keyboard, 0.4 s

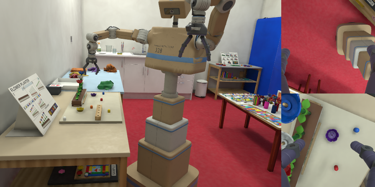R -406 345 1781, -9 98 18, 89 0 45, 77, tips 0 -47 146, 0 46 147. L 256 87 1006, 0 100 0, -75 0 67, 126, tips 0 75 146, 0 -74 147. Base. Camera 562, 1 27 96, 100 -5 0

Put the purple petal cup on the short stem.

R> d19 f96 s6 e6
